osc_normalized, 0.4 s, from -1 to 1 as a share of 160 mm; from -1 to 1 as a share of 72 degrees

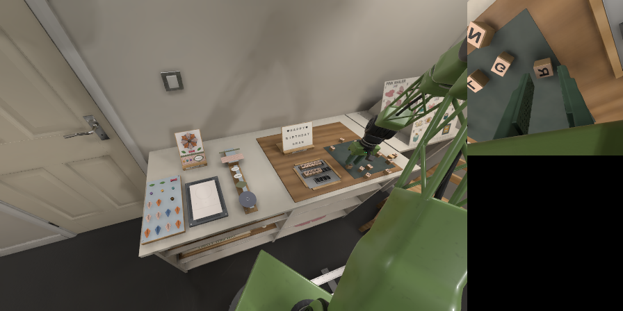R 806 -18 44, 0 0 -100, -51 86 0, 33. Base. Camera 8 236 687, 59 36 -73, 52 -85 0

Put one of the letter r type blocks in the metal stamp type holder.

[0.004, -0.004, -0.008, -0.001, 0.002, -0.010, 0.37, 0.000, 0.000, 0.000]
